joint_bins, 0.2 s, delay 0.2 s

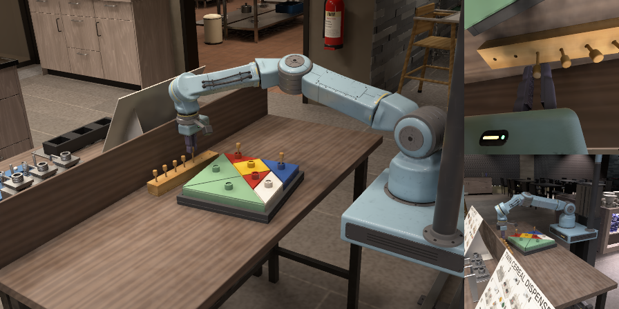R joints 11 75 72 59 143 -100 -105, 712 158 887, 0 0 -100, 0 100 0, 11. Torso joints 501. Base. Camera -274 1289 1530, 54 -74 -41, -82 -57 -4

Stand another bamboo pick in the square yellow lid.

138 116 132 148 135 126 138 0 129 128 128 128
